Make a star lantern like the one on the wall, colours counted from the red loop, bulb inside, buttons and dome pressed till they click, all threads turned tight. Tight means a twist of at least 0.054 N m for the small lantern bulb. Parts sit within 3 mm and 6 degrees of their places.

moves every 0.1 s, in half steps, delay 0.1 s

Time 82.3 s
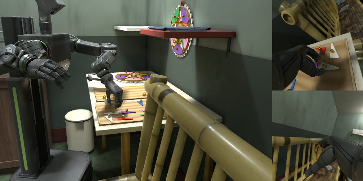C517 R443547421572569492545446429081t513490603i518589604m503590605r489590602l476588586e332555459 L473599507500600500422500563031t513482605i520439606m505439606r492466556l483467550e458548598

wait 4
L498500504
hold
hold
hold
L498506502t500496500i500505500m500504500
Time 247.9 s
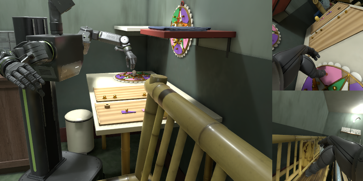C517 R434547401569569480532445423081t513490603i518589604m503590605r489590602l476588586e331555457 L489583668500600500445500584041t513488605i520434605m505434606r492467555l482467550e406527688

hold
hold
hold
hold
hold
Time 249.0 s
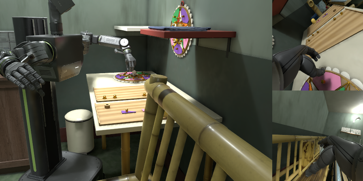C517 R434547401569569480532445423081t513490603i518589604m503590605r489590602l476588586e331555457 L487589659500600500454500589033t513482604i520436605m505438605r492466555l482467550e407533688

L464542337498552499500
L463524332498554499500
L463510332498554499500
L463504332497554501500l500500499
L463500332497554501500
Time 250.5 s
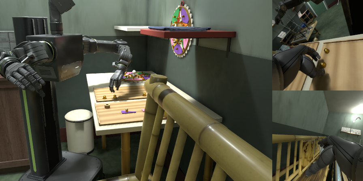C517 R434547400569569480532446422081t513490603i518589604m503590605r489590602l476588586e331555457 L469599570500600500549500587034t512484604i520437605m505437605r492466556l482467550e472547662

L499506497
hold
L500502500
hold
hold
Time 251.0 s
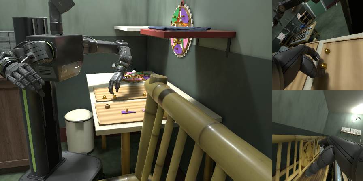C517 R434547400569569480532446422081t513490603i518589604m503590605r489590602l476588586e331555457 L469601569500600500550500586034t512484604i520437605m505437605r492466556l482467550e473548660

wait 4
L497500503
hold
hold
hold
L499498502
hold
hold
L500508500t500496500i500504500m500505500
L501518496500502500500
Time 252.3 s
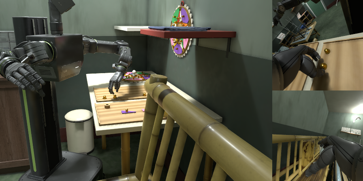C517 R434547400569569480532446422081t513490603i518589604m503590605r489590602l476588586e331555457 L468600569500600500550500586034t512484604i520437605m505437605r492466556l482467550e473548661

L501526496t500496500i500505500m500505500
L501530496t500497500i500505500m500505500
L499526497t500497500i500504500m500505500
L498522499500500500500t500497500i500505500m500505500
Lt500497500i500505500m500505500
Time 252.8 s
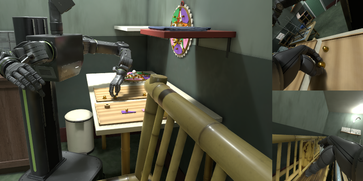C517 R434547400569569480532446422081t513490603i518589604m503590605r489590602l476588586e331555457 L469606568500600500551500586021t512478604i520445605m505446605r492466556l482467550e474550659

Lt500496500i500505500m500505500
Li500505500m500505500
Lt500496500i500505500m500505500
Lt500501500i500505500m500505500
L499500502i500506500m499500500
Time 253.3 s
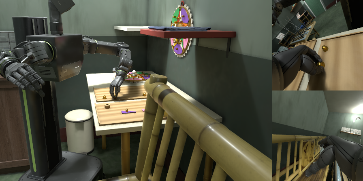C517 R434547400569569480532446422081t513490603i518589604m503590605r489590602l476588586e331555457 L469607568500600500551501586011t513476605i520452606m506452605r492466556l482467550e474551659

L501490503t500495499i499501499m500501499r500500499
L502478507500498500500t501493499i499500499r500500498l500500499
L503456527500494500500t501492499m500502499l500500498
L509440552500488500500t501494499i500502499r500500498
L518442593500476500500r500500498l501499498
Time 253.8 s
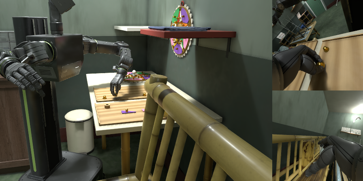C517 R434547400569569480532446422081t513490603i518589604m503590605r489590602l476588586e331555457 L469601571500600500549500587010t513475605i520452606m505452605r492466554l482467548e471548663

L528456626500468500500r500499498
L531474653500462500500
L535488667502458501500
L535496671502456501500
L536498674502454501500
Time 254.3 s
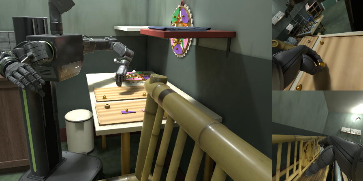C517 R434547400569569480532445423081t513490603i518589604m503590605r489590602l476588586e331555457 L476596599500600499525501597010t513475605i520452605m505452605r492465552l482466547e445540682

L538500676502454501500e361468545
L538500676502454501500e375476530
L538500676502456501500e393484520
L538500676502456501500
L537500678502456501500
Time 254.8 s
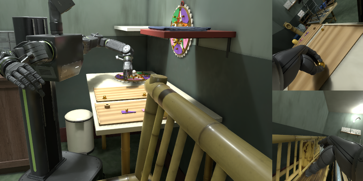C517 R434547400569569480532445423081t513490603i518589604m503590605r489590602l476588586e331555457 L483595629500600499498501600010t513475605i520452605m505452605r492465552l482466547e425536688

L537500678503454499500
L537500678503454499500
L536500676503454499500
L534500669502456501500
L533500654502460501500
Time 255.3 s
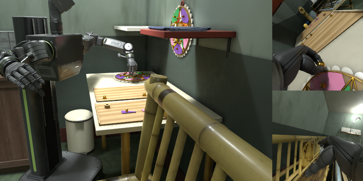C517 R434547401569569480532445423081t513490603i518589604m503590605r489590602l476588586e331554457 L491595664500600499468501595010t513475605i520452605m505452605r492465552l482466547e415534689

L525502621502468501500
L517502584503478499500
L511508548
L505516523503494499500
L503518510
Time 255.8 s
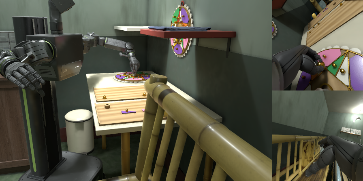C517 R434547401569569480532445423081t513490603i518589604m503590605r489590602l476588586e331554457 L495597683500600499451501587010t513475605i520452605m505452605r492465552l482466547e417535689

L501516503
L500512500
hold
hold
hold
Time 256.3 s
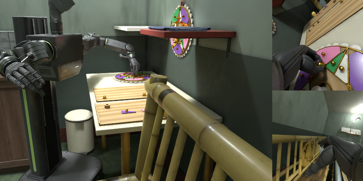C517 R434547401569569480532445423081t513490603i518589604m503590605r489590602l476588586e331554457 L495599684500600500451500587010t513475605i520452605m505452605r492465552l482466547e418535689

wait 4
L501500498
hold
hold
L500504500
L503508499
L504514499
L502518501
L502518501
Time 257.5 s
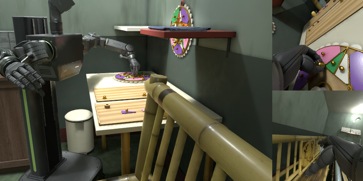C517 R434547401569569480532445423081t513490603i518589604m503590605r489590602l476588586e331554457 L496600684500600500451500587010t513475605i520452605m505452605r492465552l482466547e418536689

L500518500
L500518500
L500518500
L500516500
L498518499
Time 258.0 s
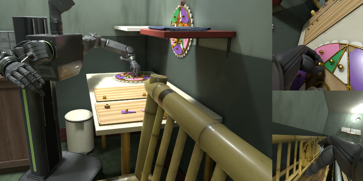C517 R434547401569569480532445422081t513490603i518589604m503590605r489590602l476588586e331554457 L496604684500600500451500587010t513475605i520453605m505452605r492465552l482466547e420536689

L499518502
L499516502
L499510504
L499504504
L499498504
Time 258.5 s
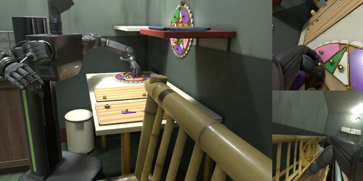C517 R433547400569569480532446422081t513490603i518589604m503590605r489590602l476588586e331554457 L496604683501600500451500587010t513476605i520453605m505453604r492465552l482466547e420536689

L499494502e496504501
L499494502e496506501
hold
L500494500
hold
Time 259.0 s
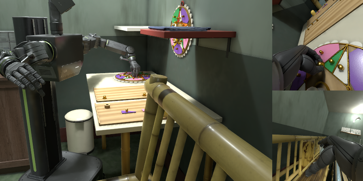C517 R434547401569569480532445423081t513490603i518589604m503590605r489590602l476588586e331555457 L496604684500600500451500587010t513475605i521452605m505452605r492465552l482466547e419537689

hold
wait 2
L498496499t500498500i499502500m500501500
Lt499500500i500499500m500499500
Lt500501500
Lt500502500i500498500m500498500
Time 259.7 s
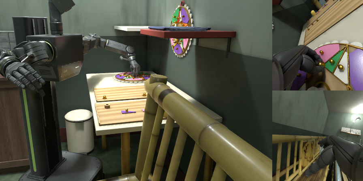C517 R434547401569569480532445423081t513490603i518589604m503590605r489590602l476588586e331555457 L496603684500600500451500587011t513475605i520451606m505452605r492465552l482466547e419537689

L500498500t500502500i500498500m500498500
L500496500t500503500i500497500m500497500
L500488500t500507500i500490500m500490500r500500501l500500501
L501476496t500508500i500488500m500488500r500500502
L509460475500498500500t500505500r500501502l500501502
L522452450r500500502l500501502
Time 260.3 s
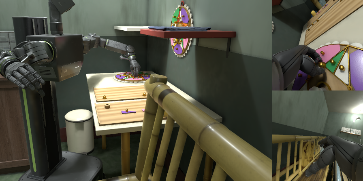C517 R434547401569569480532445423081t513490603i518589604m503590605r489590602l476588586e331555457 L496601684500600500451500587028t513482605i521442606m505442605r492466553l482466547e419537689

L540458410500494500500i499499500
L558472378498494499500r500500501l500500501
L569486351498492499500
L576494338498492499500
L579498330498490499500
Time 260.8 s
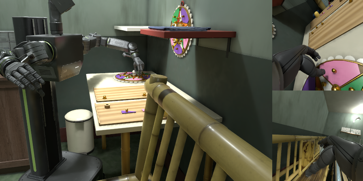C517 R434547401569569480532445423081t513490603i518589604m503590605r489590602l476588586e331555457 L504595666500600500448500585035t513484605i520438606m505437605r492466555l482467550e423536688

L577498328498490499500
L577498328499490497500
L577498328499490497500
L578498326499490497500
L577500328499490497500e625522434
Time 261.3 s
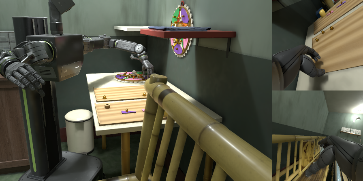C517 R434547401569569480532445422081t513490603i518589604m503590605r489590602l476588586e331555457 L521595630499600500442499582035t513484605i520438606m505437605r492466555l482467550e447541681

L577500330499490497500
L573504339499492497500
L560516364499494497500
L547528398499494497500
L529530436
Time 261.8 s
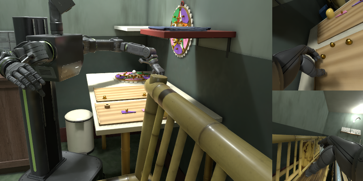C517 R434547400569569480532446422081t513490603i518589604m503590605r489590602l476588586e331555457 L535596601499600500438499578035t513484605i520438606m505437605r492466555l482467550e466544669

L513524469
L504516489
L501510498
hold
L500502500
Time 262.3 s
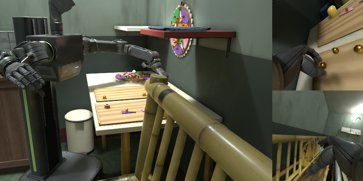C517 R434547400569569480532445422081t513490603i518589604m503590605r489590602l476588586e331555457 L538600593500600500437500577035t513484605i520438606m505437605r492466555l482467550e471546663

hold
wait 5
L497498503
hold
hold
hold
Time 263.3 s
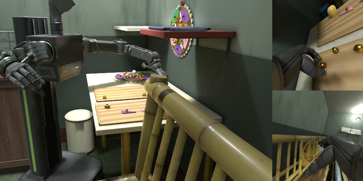C517 R434547400569569480532445422081t513490603i518589604m503590605r489590602l476588586e331555457 L538600593500600500437500577035t513484605i520438606m505437605r492466555l482467550e471546663

hold
L504508499t500493500i500506500m500505500
L508518496
L510526497t500494500i500506500m500505500
L509530499t500494500i500507500m500505500
L504528499t500495500i500506500m500505500
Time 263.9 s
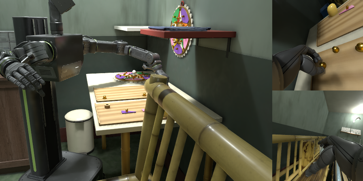C517 R434547400569569480532446422081t513490603i518589604m503590605r489590602l476588586e331555457 L540603593500600500437500577022t513478605i520444606m505443605r492466555l482467550e472547662

L502522501t500494500i500507500m500505500
L500514500500500500500t500494500i500507500m500505500
Lt500499500i500504500m500505500
Lt500499499i500501499m500505500
Lt500495499i500504499m500501500
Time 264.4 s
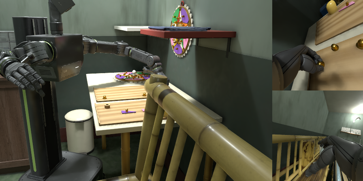C517 R434547400569569480532445422081t513490603i518589604m503590605r489590602l476588586e331555457 L540607592500600500437500577011t512474606i520451607m505450606r492466555l482467550e473549661

Lt501491498i499506498m500501499r500500499l500500499
L497500503r500500498
L497490503l500500498
L495476507500498500500r500500498
L486454523500490500500
L473438546500480500500
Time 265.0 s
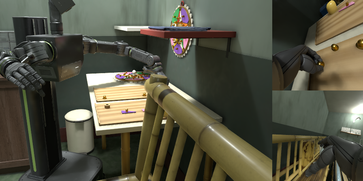C517 R434547400569569480532446422081t513490603i518589604m503590605r489590602l476588586e331555457 L540606593500600500436500577010t512473605i520452606m505450605r492466553l482467548e472548661

L453442581500466500500
L435456613500452500500
L421474635500442500500
L412486647500436500500
L410494653499434502500
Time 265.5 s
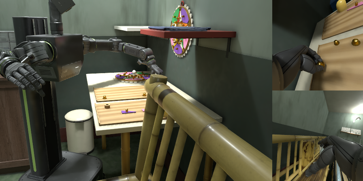C517 R434547400569569480532445422081t513490603i518589604m503590605r489590602l476588586e331555457 L529596611501600500417501557010t512473605i520452606m505450605r492466552l482467548e454542678

L408498654499432502500
L408500654499432502500
L407500656501432503500e355474540
L407500656501432503500
L407500656502432501500
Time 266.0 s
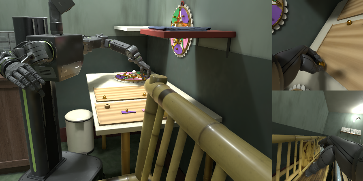C517 R434547400569569480532445423081t513490603i518589604m503590605r489590602l476588586e331555457 L512596642500600500401500514010t512473605i520452606m505450605r492466552l482467548e425536688

L407500656500432500500
L407500656500432500500e370482495
L407500656499432502500e384486487
L408500654501432503500e391488483
L412500649501436503500e407490480
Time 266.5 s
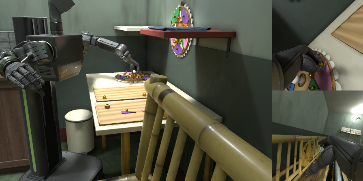C517 R434547401569569480532445423081t513490603i518589604m503590605r489590602l476588586e331555457 L496596669501600499404500473010t512473605i520452606m505450605r492466552l482467548e404533688

L420500637502440501500
L436500609502452501500
L456502576502466501500
L474508544t503492498m500502499r500499499l500499499
L488516521
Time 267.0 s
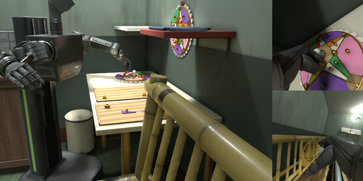C517 R434547401569569480532445423081t513490603i518589604m503590605r489590602l476588586e331555457 L482596694501600500420500440010t512473605i520452606m505450605r492466552l482467548e390531685

L495520509
L499518502500498500500
L500512500
hold
hold
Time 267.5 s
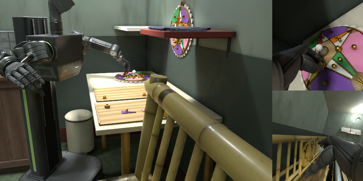C517 R434547401569569480532445423081t513490603i518589604m503590605r489590602l476588586e331555457 L480599696500600500423500437010t513473605i521451606m505450605r492465551l482466547e390532685

hold
L500500500
Lt500492498
hold
hold
hold
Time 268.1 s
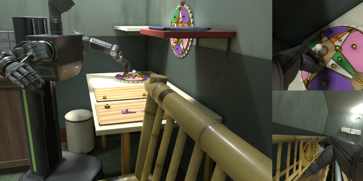C517 R434547401569569480532445423081t513490603i518589604m503590605r489590602l476588586e331555457 L480599696500600500423500436010t512473605i521451606m505450605r492465551l482466547e390532685

hold
L503502499
hold
hold
L500500500
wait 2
L498502499
L497508497
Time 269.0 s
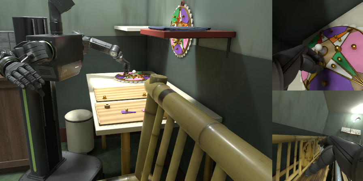C517 R434547401569569480532445423081t513490603i518589604m503590605r489590602l476588586e331555457 L480599696500600500423500436010t512473605i521451606m505450605r492465551l482466547e390532685

L497512497
L496516499
L498518499
L500518500
L500518500
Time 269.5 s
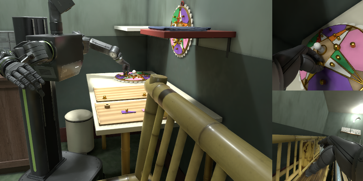C517 R434547401569569480532445423081t513490603i518589604m503590605r489590602l476588586e331555457 L480602696500600500423500436010t512473605i521451606m505450605r492465551l482466547e390533685

L500518500
L500518500
L500518500
L500518500
hold
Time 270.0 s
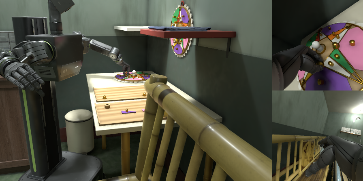C517 R434547400569569480532445422081t513490603i518589604m503590605r489590602l476588586e331555457 L480604696501600500423501437009t512472605i520452606m505450605r492465551l482466547e391533685

L500510500
L500502500
L500498500
L500494500
L500492500
hold
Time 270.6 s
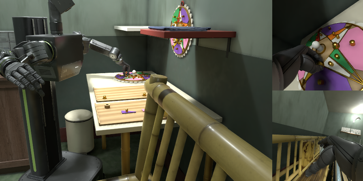C517 R434547401569569480532445423081t513490603i518589604m503590605r489590602l476588586e331555457 L480604696500600500423500436010t512472605i521451606m505450605r492465551l482466547e391533685

hold
hold
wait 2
L498496499t500497499i500503499m500501499
Lt499500500i500499500m500500501
L500496500t500501500m500499500
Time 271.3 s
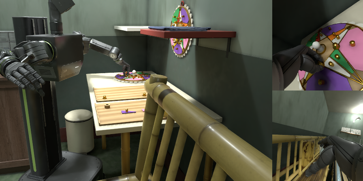C517 R434547401569569480532445423081t513490603i518589604m503590605r489590602l476588586e331555457 L480603696500600500423500436010t512473605i521451606m505449605r492465551l482466547e390533685

Lt500502500i499498500m500498500
L500498500t500502500i500498500m500498499
L500496500t500503500i500497500m500497500
L500488500t501507499i500491499m500492500r500500501l500500501e496500499
L500478494500502500500t501510499i499488499m500489500r500500502e492498497
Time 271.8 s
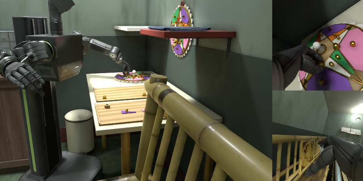C517 R434547401569569480532445423081t513490603i518589604m503590605r489590602l476588586e331555457 L480602696500600500423500436019t512477605i521446606m505444605r492465552l482466547e390532685

L507462475500508500500i499491499m500492500e492494497
L513454450500514500500t500504500m500497500r500500502l500500501e496492499
L524460413500526500500i500499500r500501502l501501502e512494502
L534474378500536500500l501501502e526500509
L542488351500544500500l500500501e548508515
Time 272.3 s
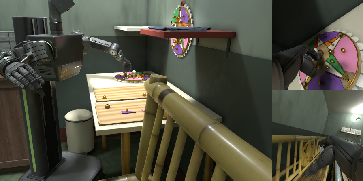C517 R434547401569569480532445422081t513490603i518589604m503590605r489590602l476588586e331555457 L483595684500600500416500446035t513484605i520437605m505437605r492466555l482467549e391532685

L546496340500548500500l500500501
L548500334500552500500
L546500332497552501500
L547500330497552501500
L545500329497552501500
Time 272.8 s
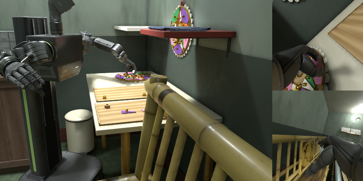C517 R434547401569569480532445422081t513490603i518589604m503590605r489590602l476588586e331555457 L492594652500600500403500477035t513484605i520437605m505437605r492466555l482467550e408534689

L545500329498552499500
L545500329498552499500
L547500330498550499500
L547500330498550499500
L547500330498550499500
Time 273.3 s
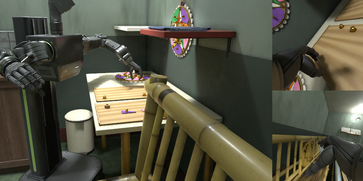C517 R434547401569569480532445422081t513490603i518589604m503590605r489590602l476588586e331555457 L501594622500600500400500508035t513484605i520437605m505437605r492466555l482467550e432537687

L545500329498552499500e652526424
L544502333500550500500e642520414
L542506343500548500500e628512407
L536516368499540497500
L526526401499530497500
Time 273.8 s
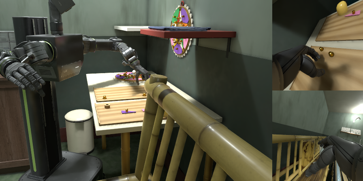C517 R434547400569569480532446422081t513490603i518589604m503590605r489590602l476588586e331555457 L510595589499600501409499541035t513484605i520437605m505437605r492466555l482467550e462543672

L515528440499520497500
L508524471
L503516491498504499500
L501510498
hold
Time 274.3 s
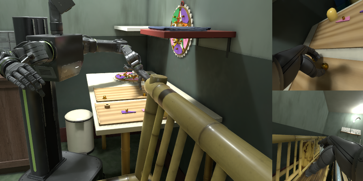C517 R434547400569569480532445422081t513490603i518589604m503590605r489590602l476588586e331555457 L512600579500600500414499551035t513484605i520437605m505437605r492466555l482467550e471545663

hold
hold
L499500502
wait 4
L497498503
hold
hold
hold
